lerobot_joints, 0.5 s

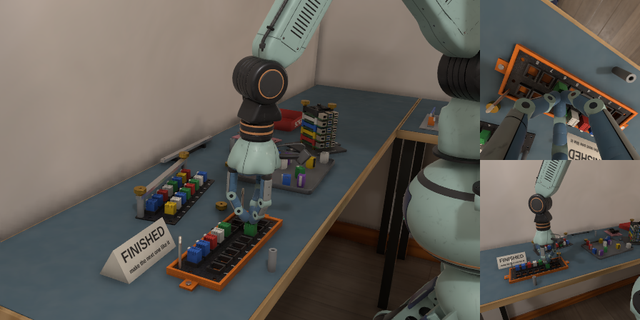R joints -45 32 112 -11 30 -36, 303 332 58, 1 0 -100, -2 100 0, 0, tips 0 -7 148, 7 4 148, -7 4 148. Torso joints 275. Base. Camera -42 1104 465, 41 -85 -34, -89 -45 5
{"j1.pos": -45.5, "j2.pos": 32.5, "j3.pos": 112.0, "j4.pos": -11.5, "j5.pos": 30.0, "j6.pos": -36.0, "grip.pos": 0, "thumb_x.pos": 0.0, "thumb_y.pos": -7.3, "thumb_z.pos": 147.9, "index_x.pos": 7.1, "index_y.pos": 4.1, "index_z.pos": 148.3, "middle_x.pos": -7.1, "middle_y.pos": 3.7, "middle_z.pos": 147.8, "t1.pos": 274.9, "forward.pos": 0.0, "left.pos": 0.0, "turn_left.pos": 0.0}

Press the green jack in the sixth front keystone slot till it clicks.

{"j1.pos": -45.3, "j2.pos": 35.1, "j3.pos": 111.5, "j4.pos": -12.2, "j5.pos": 28.1, "j6.pos": -35.4, "grip.pos": 25, "thumb_x.pos": 0.0, "thumb_y.pos": 21.2, "thumb_z.pos": 127.7, "index_x.pos": -26.3, "index_y.pos": -15.4, "index_z.pos": 118.3, "middle_x.pos": 25.9, "middle_y.pos": -15.0, "middle_z.pos": 118.3, "t1.pos": 274.4, "forward.pos": 0.0, "left.pos": 0.0, "turn_left.pos": 0.0}
